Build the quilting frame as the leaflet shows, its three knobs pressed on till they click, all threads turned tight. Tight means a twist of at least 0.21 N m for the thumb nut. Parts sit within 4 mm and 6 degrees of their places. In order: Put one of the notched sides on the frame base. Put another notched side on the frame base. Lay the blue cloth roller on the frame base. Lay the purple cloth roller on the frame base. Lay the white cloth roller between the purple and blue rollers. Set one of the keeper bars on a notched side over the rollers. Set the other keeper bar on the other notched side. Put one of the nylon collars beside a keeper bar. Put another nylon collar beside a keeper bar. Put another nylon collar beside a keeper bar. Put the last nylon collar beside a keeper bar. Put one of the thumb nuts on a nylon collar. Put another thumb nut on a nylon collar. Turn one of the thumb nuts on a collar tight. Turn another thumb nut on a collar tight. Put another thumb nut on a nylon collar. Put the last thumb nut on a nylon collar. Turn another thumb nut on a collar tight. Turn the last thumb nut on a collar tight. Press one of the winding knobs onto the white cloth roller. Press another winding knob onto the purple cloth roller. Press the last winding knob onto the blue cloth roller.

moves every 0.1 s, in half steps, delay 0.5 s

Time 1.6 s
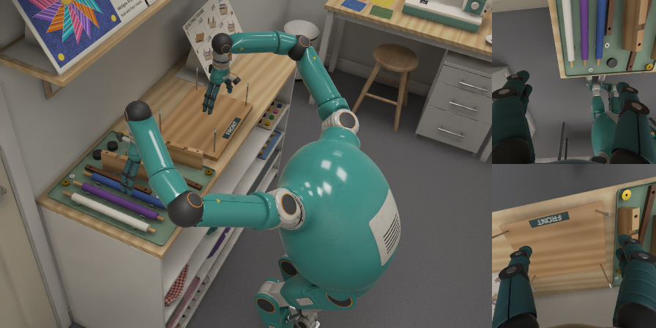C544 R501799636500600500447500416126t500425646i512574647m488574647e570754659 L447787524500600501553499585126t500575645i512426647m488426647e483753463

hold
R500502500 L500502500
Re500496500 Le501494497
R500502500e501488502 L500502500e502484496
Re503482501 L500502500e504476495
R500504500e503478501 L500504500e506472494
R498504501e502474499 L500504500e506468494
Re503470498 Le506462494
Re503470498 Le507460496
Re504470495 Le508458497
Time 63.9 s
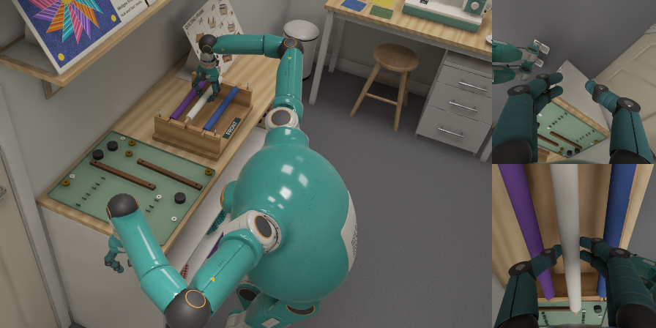C544 R490819664500600501592500461021t500475645i512514647m488514646e562750648 L448797449500600500403500474033t500526645i512475646m488475646e490744388

R502518499
R500510500
hold
R500500500
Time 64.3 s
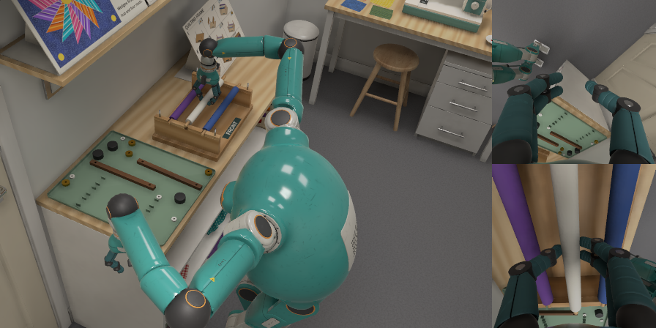C544 R490822664500600502592500461021t500475645i512514647m488514646e561750648 L448797449500600500403500474033t500526645i512475646m488475646e490744388

hold
Rt500520493i500484494m500485494
Rt500507498i500495498m500495498
R500498500t500499500i500501500m500501500
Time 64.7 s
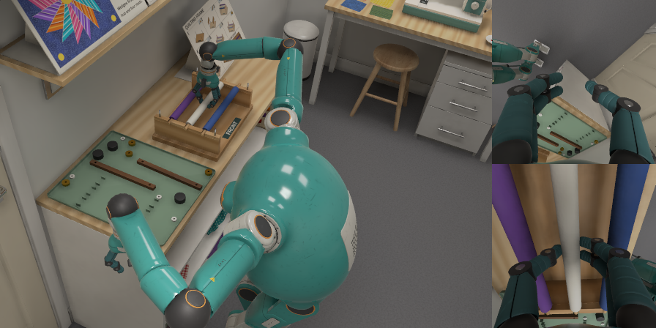C544 R490825664500600502592500461021t500475645i512514647m488514646e561751648 L448797449500600500403500474033t500526645i512475646m488475646e490744388

R500496500t500498500i500502500m500502500
Rt500497500i500503500m500503500
R500496500t500496500i500504500m500504500
R499492498t500493500i500512500m500511500
R497472495500496500500t500496500
R492456484500490500500t500499500
R476462453500472500500t500503500
R460480423500454500500
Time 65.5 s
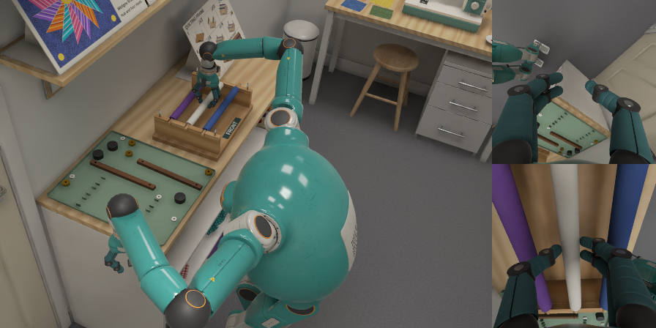C544 R490824664500600502592500461028t500472646i512517647m488517647e561751648 L448797449500600500403500474033t500526645i512475646m488475646e490744388

R450490408500446500500m500501500
R451496405500444500500e451500502
R451498405500444500500e444496499
R449496406500444500500
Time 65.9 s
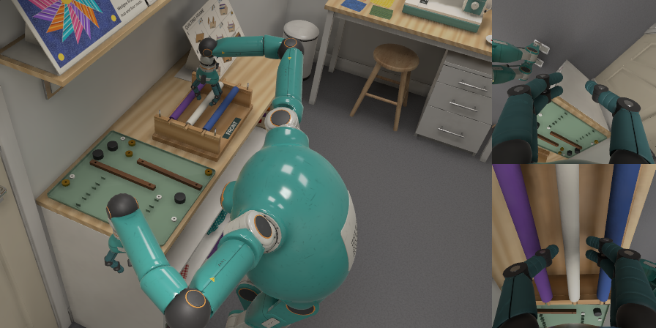C544 R489818661500600502594501466042t500468646i512528647m488527647e561750648 L448796449500600500403500474033t500526645i512475646m488475646e490744388

R451498405499446498500
R451498405497444499500
R452498407498444501500
R451498405498444501500
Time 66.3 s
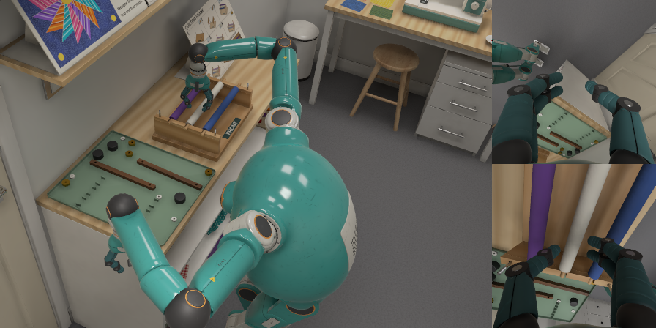C544 R479816641500600502600500506041t500470646i512528647m488528647e551750648 L448797449500600500403500474033t500526645i512475646m488475646e490744388

R451498405499446498500
R449500406499446498500e415500470
R454518413500448500500
R458542422498454501500
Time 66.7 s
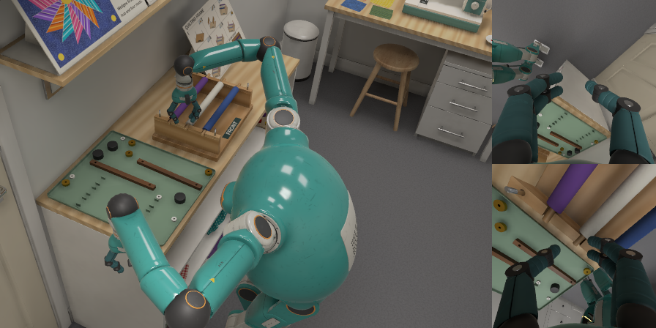C544 R468815621500600501588500547041t500470646i512528647m488528647e535751646 L448796449500600500403500474033t500526645i512475646m488475646e490745388

R473572448498470501500
R485588474498484501500
R496580493
R500560500
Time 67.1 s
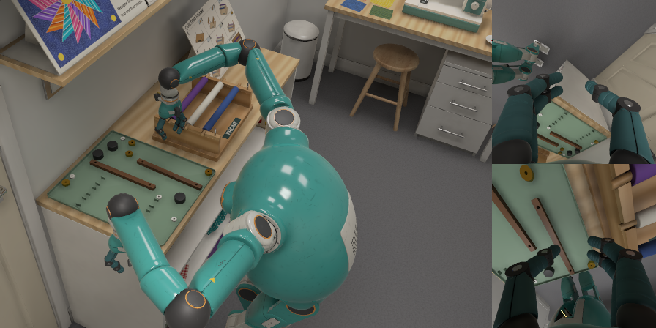C544 R457815600500600500562500579041t500470646i512528647m488528647e516752640 L448796449500600500403500474033t500526645i512475646m488475646e490745388

R500532500
hold
hold
hold
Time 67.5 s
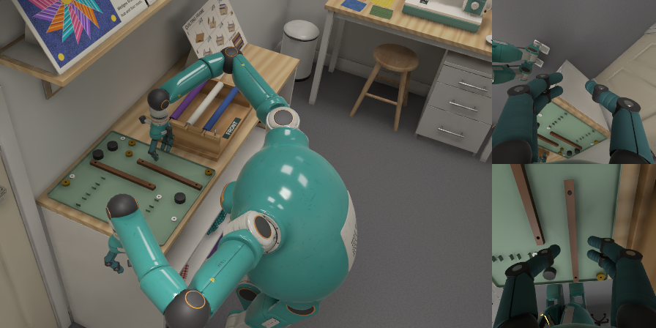C544 R452831590500600500545500589041t500470646i512528647m488528647e508760637 L448797449500600500403500474033t500526645i512475646m488475646e490745388

Rt500505500i500494499m500495500
hold
Rt500505500m500495500
Rt500503499
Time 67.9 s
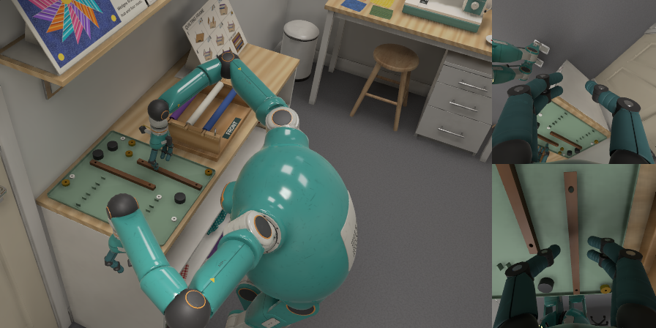C544 R452837590500600500545501589041t500470646i512528647m488528647e507762637 L448796449500600500403500474033t500526645i512475646m488475646e490745388

Rt500510497i500492498m500493498
Rt500503499i500498499m500498499
Rt500507498i500495499m500494498
Rt500496502i500503501m500502501
hold
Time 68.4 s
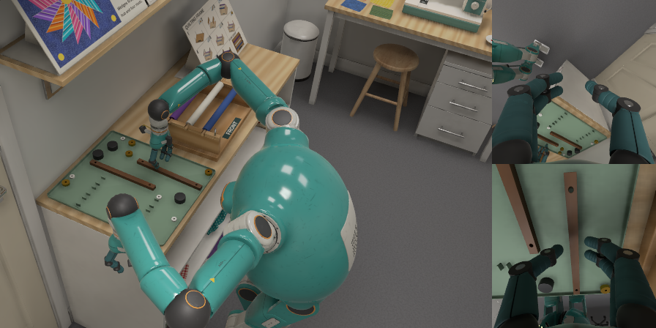C544 R452837590500600499545501589030t500476645i512523646m488523647e508762637 L448797449500600500403500474033t500526645i512475646m488475646e490745388

hold
R500514500502500499500e496498498
R502528499
R500534500m500501500
R501532502
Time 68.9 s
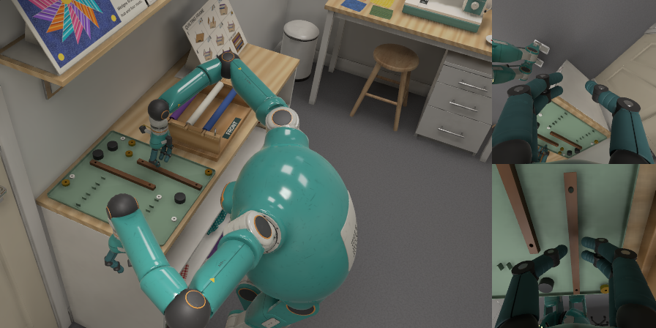C544 R452837590500600499545501589024t500479645i512520646m488520646e508762637 L448797449500600500403500474033t500526645i512475646m488475646e490745388

R500530500
R500526500
R500516500
hold
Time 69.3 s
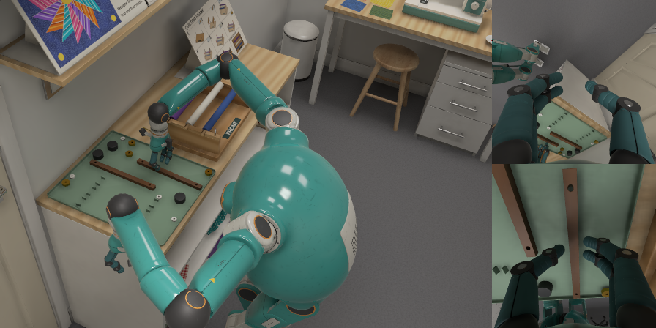C544 R452843590500600500545500589027t500477646i512522646m488522646e506763636 L448797449500600500403500474033t500526645i512475646m488475646e490745388

hold
Rt500504500i500497500m500496500
Rt500505500i500496500m500495500
Rt500505500
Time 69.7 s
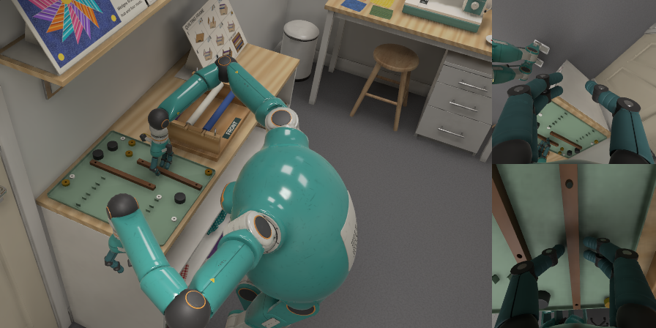C544 R452847590500600500545500589027t500477646i512522646m488522646e506766636 L448796449500600500403500474033t500526645i512475646m488475646e490745388

Rt500505500i500496500m500495500
Rt500505500i500496500m500495500
Rt500505500i500496500m500495500
Rt500501500i500496501m500500499
Rt500506497i500497499m500496498
